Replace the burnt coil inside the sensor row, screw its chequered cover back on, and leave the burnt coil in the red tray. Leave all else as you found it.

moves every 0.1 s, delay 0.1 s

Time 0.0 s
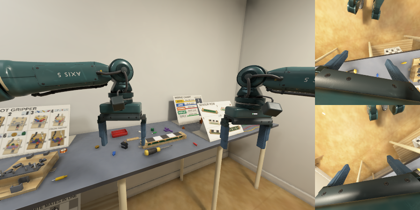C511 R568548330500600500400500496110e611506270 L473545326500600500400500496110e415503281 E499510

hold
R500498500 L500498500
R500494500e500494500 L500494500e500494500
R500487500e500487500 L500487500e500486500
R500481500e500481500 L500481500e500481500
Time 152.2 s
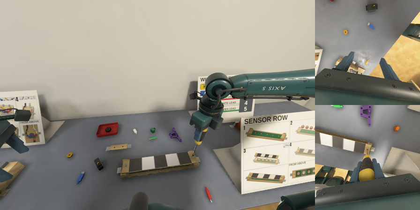C535 R542585319500600499587500550029e612519294 L397580286500600500545500411076e368540219 E492534

R500503500499558499500e499493499
R500503500500558499500
R500503500500557499500
R501503500500557500500e499495498
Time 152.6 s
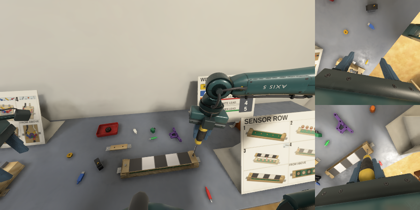C535 R542585319499600499591501459029e611517293 L397580286500600500545500411076e368540219 E492534

R501503500499558500500
R501503500499558500500
R500503500499557500500e497493498
R500503500500553499500
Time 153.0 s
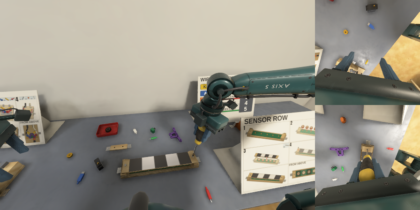C535 R542585319497600500531500405029e611514292 L397580286500600500545500411076e368540219 E492534

R500503500500535499500
hold
hold
hold
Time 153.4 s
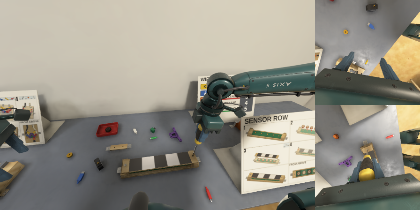C535 R542585319498600500502500400029e610512292 L397580286500600500545500411076e368540219 E492534

R501499500
R501495500500497500500
R501495500500477500500
R500497500500456500500
R500499500500446499500e500504503
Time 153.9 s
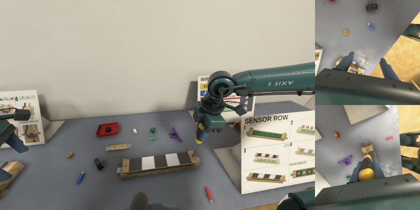C535 R542584319498600500524500403029e611514292 L397580286500600500545500411076e368540219 E492534

R500500500501444499500
R500500500501443500500
R500500500500443500500e501505502
R500500500500444500500
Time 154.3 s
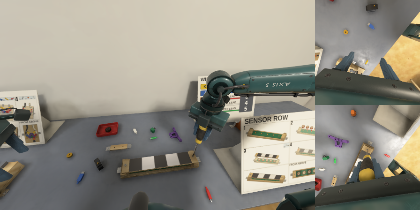C535 R542584319499600499587500451029e611516293 L397580286500600500545500411076e368540219 E492534

R500500500500444500500
R501500500500443500500e500505502
R500500500500443500500
R500500500500443500500
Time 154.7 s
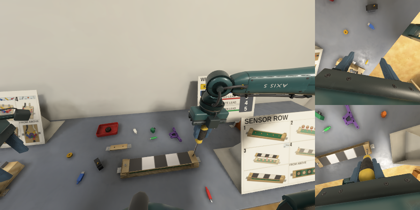C535 R542584319500600499595500532029e611518294 L397580286500600500545500411076e368540219 E492534

R500500500500443500500e500504502
R500500500501443500500
R500500500501443500500
R500500500500444500500
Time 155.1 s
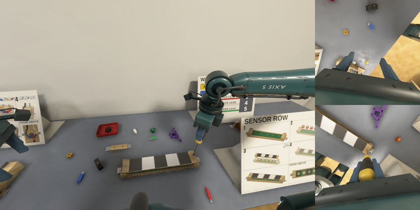C535 R542584319501600500540499592029e612521294 L397580286500600500545500411076e368540219 E492534

R500499500500444500500e501503500
R500499501500443500500
R500500500500443499500
R500500500500443499500e502504500
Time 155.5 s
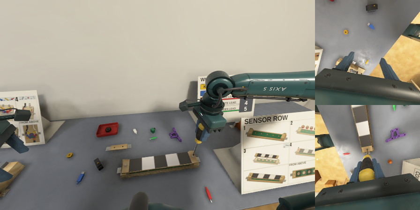C535 R542584319501600501459499591029e613523295 L397580286500600500545500411076e368540219 E492534

R500500500500443500500
R500500500500444500500
R500500500500446500500e502503499
R499500500500459500500
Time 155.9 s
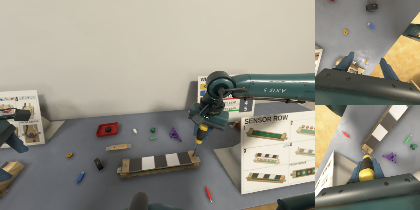C535 R542584319500600502405500532029e613525294 L397580286500600500545500411076e368540219 E492534

R499500500500474500500
R500503500500488500500
R500506500500498500500
R500506500500511500500
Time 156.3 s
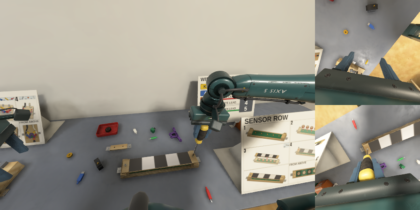C535 R542585319499600502400499499029e614525295 L397580286500600500545500411076e368540219 E492534

R500502500500523500500
R501502500500538500500e499496500
R501502500500550500500
R501502500500557500500
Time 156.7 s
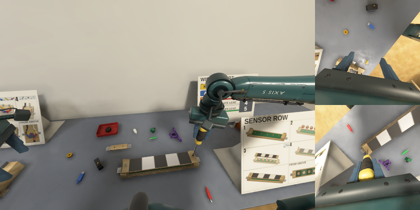C535 R542585319500600502408499539029e613525295 L397580286500600500545500411076e368540219 E492534

R500502500500558500500e497495501
R501502500500558500500
R501502500500558500500
R501502501500558500500e498495500
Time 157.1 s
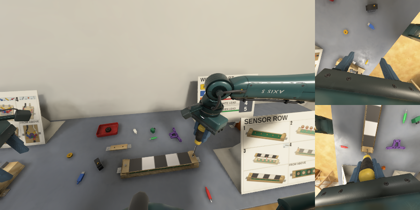C535 R542585319501600501467499594029e613523295 L397580286500600500545500411076e368540219 E492534

R501502501500558500500
R500502500500558499500
R500502500500557499500e498495500
R501502500500557500500
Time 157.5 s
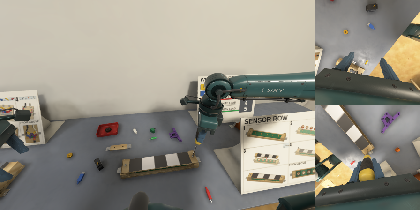C535 R542585319501600500548500588029e612521295 L397580286500600500545500411076e368540219 E492534

R501502500500558500500e500495498
R501502500500558500500
R500502500500558499500
R500502500500558499500e498494499
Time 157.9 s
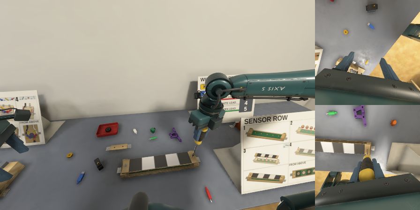C535 R542585319500600499597501524029e612520294 L397580286500600500545500411076e368540219 E492534

R501502500500558500500
R501502500500558500500e499494497
R501502500500558500500
R500502501499557499500
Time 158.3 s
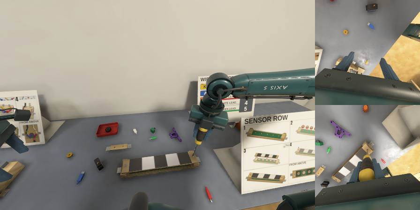C535 R542585319498600499583501444029e612517293 L397580286500600500545500411076e368540219 E492534

R500502501499557500500e498493499
R501502500500558500500
R501502500500554500500
R500502500500535500500
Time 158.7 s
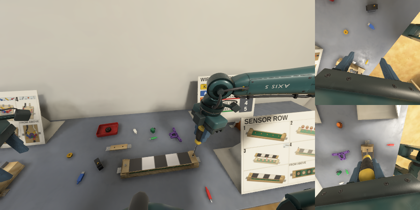C535 R542586319498600500515501401029e612515292 L397580286500600500545500411076e368540219 E492534

hold
hold
hold
R501498501
R501495501500497500500
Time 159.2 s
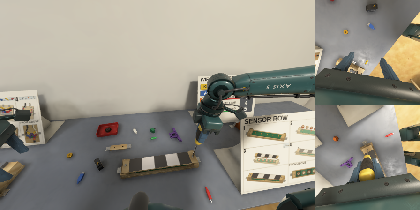C535 R542585319498600501495500400029e611514292 L397580286500600500545500411076e368540219 E492534

R500495500500478499500e499498500
R500498499500456499500e499501502
R500500500500445499500
R500500500500444500500
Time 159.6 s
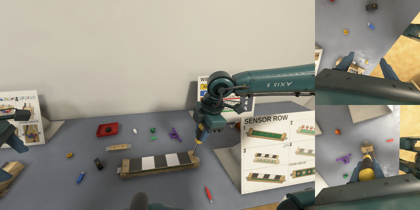C535 R542584319499600499536500407029e612515292 L397580286500600500545500411076e368540219 E492534

R500500500500444500500e501506502
R500500500500443500500
R500500500500443500500
R500499500500443500500e502503501
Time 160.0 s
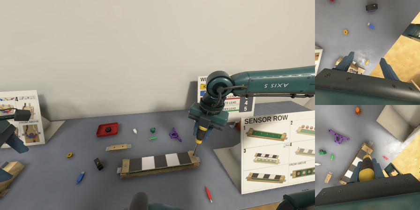C535 R542584319500600498593500464029e612518294 L397580286500600500545500411076e368540219 E492534

R501500500501443500500
R500500500501443500500
R500500500500443500500e500504502
R500500500500444500500
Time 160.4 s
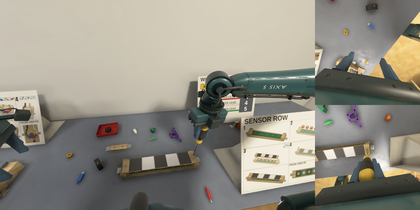C535 R542584319501600499589500545029e612520294 L397580286500600500545500411076e368540219 E492534

R500500500500444500500
R500500500500443500500
R500500500500443500500e501503500
R500500500500443500500
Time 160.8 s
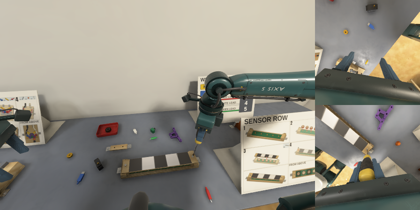C535 R542584319501600500527500596029e612522295 L397580286500600500545500411076e368540219 E492534

R500499500500443500500
R500500500500443500500e501503500
R500500500501444500500
R500500500501444500500
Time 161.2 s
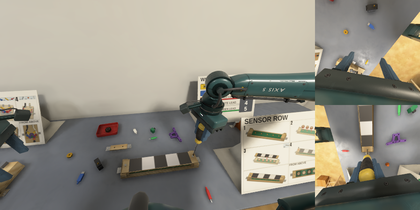C535 R542584319501600501456500590029e613523295 L397580286500600500545500411076e368540219 E492534

R500500500500443499500
R500499501500446499500e501502500
R499500501500459500500
R499500500500474500500
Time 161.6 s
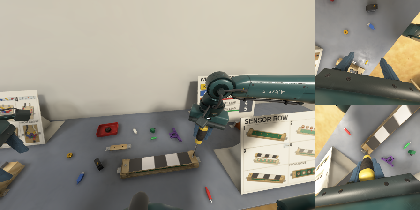C535 R542584319500600502402500522029e613525295 L397580286500600500545500411076e368540219 E492534

R500504500500488500500
R500506500500497500500
R500505500500506500500
R500502500500516500500
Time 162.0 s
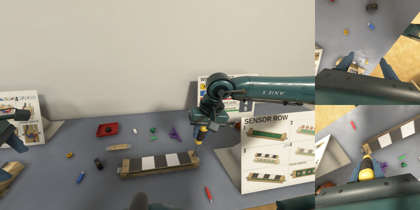C535 R542585320500600502400499507029e613526295 L397580286500600500545500411076e368540219 E492534

R501502500500533500500e499497500
R501502500500548500500
R500502500500556500500
R500502500500557500500e499495500
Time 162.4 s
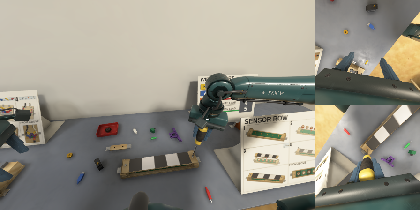C535 R542585319500600502417499556029e613525295 L397580286500600500545500411076e368540219 E492534

R501502500500557500500
R501503500500558500500
R501502500500558500500e498495500
R501502500500558500500
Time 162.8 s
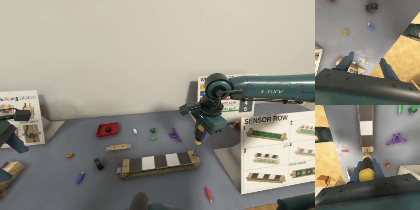C535 R542585319501600500486500599029e612523295 L397580286500600500545500411076e368540219 E492534

R500503500500558500500
R500503500500558499500e498495500
R500503500500558499500
R501503500500558500500
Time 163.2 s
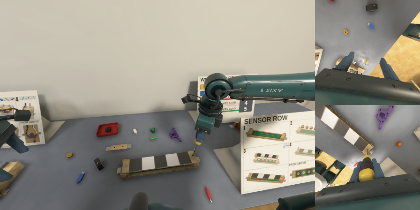C535 R542585319501600499564500577029e612521295 L397580286500600500545500411076e368540219 E492534

R501503500500558500500e500495498
R501503500500558500500
R500503500500557499500
R500503500500557499500
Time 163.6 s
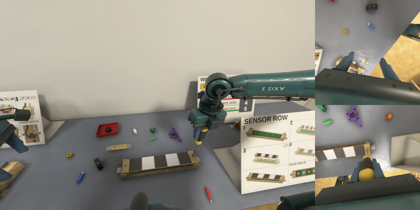C535 R542585319499600499600501504029e612520294 L397580286500600500545500411076e368540219 E492534

R501502500500558499500e499494498
R501502500500558500500
R501502500500558500500e499492497
R501502501499558500500
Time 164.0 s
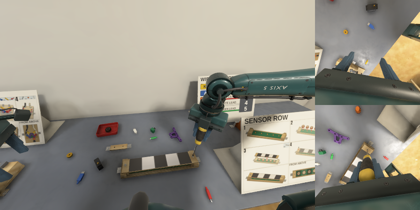C535 R542585319498600499577501437029e612518293 L397580286500600500545500411076e368540219 E492534

R500502501499557499500
R500502500500554499500
R501502500500535500500
hold
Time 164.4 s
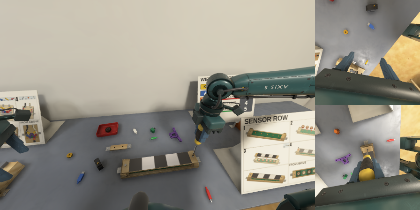C535 R542586319498600500507500400029e612516293 L397580286500600500545500411076e368540219 E492534

hold
hold
R500499500
R500495500500497499500
R500495500500477499500e499497500
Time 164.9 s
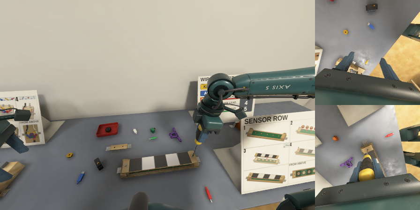C535 R542585319497600500496500400029e612516292 L397580286500600500545500411076e368540219 E492534

R500497500500456500500e500501501
R500500499500446500500
R501500500501444500500
R500500500501443500500
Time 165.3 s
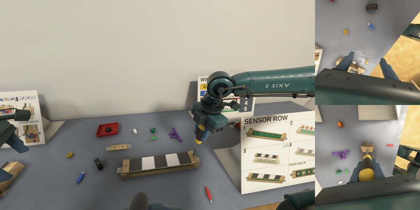C535 R542584319498600499555500417029e612518293 L397580286500600500545500411076e368540219 E492534

R500500500500443500500e499503502
R500500500500443499500
R500499500501443500500
R500500500500443500500
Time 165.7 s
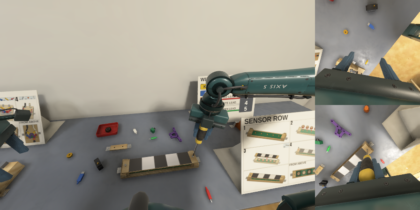C535 R542584319500600498597500475029e612519294 L397580286500600500545500411076e368540219 E492534

R501500500500444500500e500502501
R500500500500444500500
R500500500500443500500
R500500500500443500500
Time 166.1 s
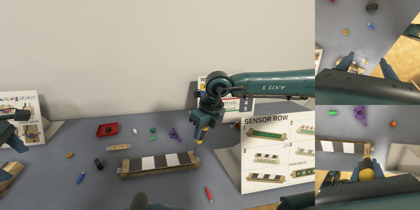C535 R542584319501600499578500563029e612521295 L397580286500600500545500411076e368540219 E492534

R500500500501443500500e501503500
R500500500501443500500
R500499500500443500500
R500500500500444500500
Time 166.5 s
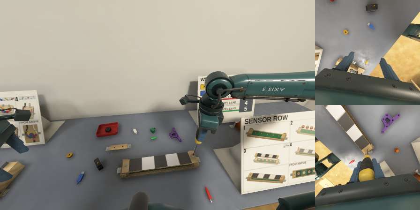C535 R542584319501600501505499600029e613523295 L397580286500600500545500411076e368540219 E492534

R500500500500444500500e500502500
R500500500500444500500
R500499500500443500500
R500500500500443500500
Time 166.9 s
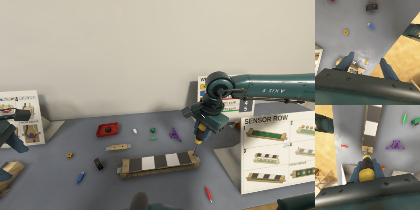C535 R542584319500600502430499571029e613525295 L397580286500600500545500411076e368540219 E492534

R500500500501446500500e501502499
R500500500501459499500
R499500500500474499500
R499504500500488500500
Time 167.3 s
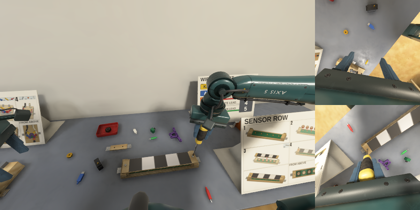C535 R542584319500600502401500511029e614526295 L397580286500600500545500411076e368540219 E492534

R500507500
R501505500500507500500
R500502500500517500500
R500502500499534500500
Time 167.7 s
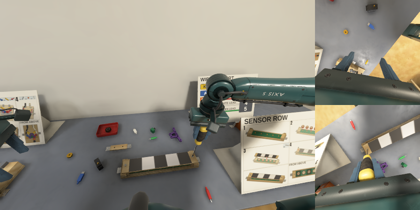C535 R542586320499600502401499512029e614527295 L397580286500600500545500411076e368540219 E492534

R500502500499549500500e498496501
R500502500500556500500
R500502500500557500500
R501502500500557500500e499496500
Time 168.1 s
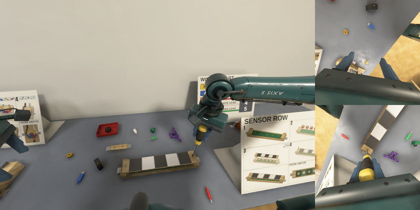C535 R542586319501600502431499572029e613525296 L397580286500600500545500411076e368540219 E492534

R501502500500558501500
R501502500500558500500e498495500
R500502500500558500500
R500502500500558500500
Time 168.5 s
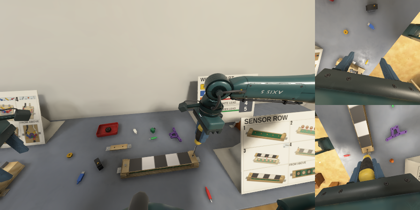C535 R542586319501600500507500600029e612524295 L397580286500600500545500411076e368540219 E492534

R500502500500558500500e499495499
R501502500500558500500
R500502500500558500500
R500502500500558500500e499496499
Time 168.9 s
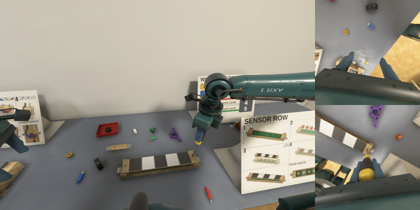C535 R542585319501600499572500570029e612522295 L397580286500600500545500411076e368540219 E492534

R500502501500558500500
R500502501500558500500
R501502501500558500500e500495498
R501502500500558500500
